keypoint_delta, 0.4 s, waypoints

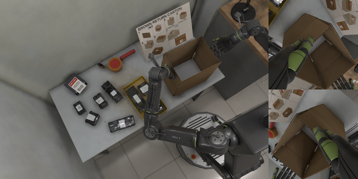R 377 1086 562, -90 17 -40, 8 97 24, 30, tips 55 104 74, 26 143 97, 4 155 101, -18 145 98, -40 123 85. L 191 1087 470, 87 18 46, 23 -97 -6, 30, tips 56 -104 74, 27 -144 96, 4 -154 101, -18 -145 97, -40 -123 85. Base. Camera 1482, -6 96 28, 100 6 0

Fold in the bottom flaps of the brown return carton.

R489573499509456495491449485t500500500i500500500m500498502r500500500l500500500 L504570506499457490517449497i500501501m500502502r499500500l500500500 B500500500
